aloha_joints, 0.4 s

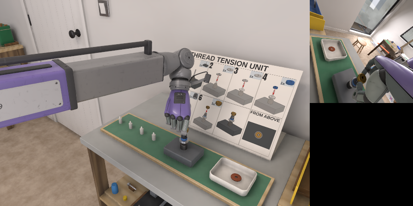R joints 4 86 236 -27 -112 131, 690 -134 100, 1 -1 -100, -76 -65 0, 5, tips 18 29 104, 18 66 105, 7 32 70, -8 29 65, -17 30 57. Torso joints 651. Base. Camera 239 -523 531, 58 66 -48, 74 -67 -3
[0.071, 1.502, 0.236, -0.474, -1.948, 2.295, 0.06, 0.018, 0.029, 0.104, 0.018, 0.066, 0.105, 0.007, 0.032, 0.070, -0.008, 0.029, 0.065, -0.017, 0.030, 0.057, 0.651, 0.000, 0.000, 0.000]

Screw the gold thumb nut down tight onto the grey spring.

[0.039, 1.495, 0.176, -0.629, -1.645, 1.797, 0.13, 0.017, 0.023, 0.104, 0.017, 0.071, 0.105, 0.007, 0.033, 0.070, -0.008, 0.029, 0.063, -0.017, 0.031, 0.058, 0.651, 0.000, 0.000, 0.000]
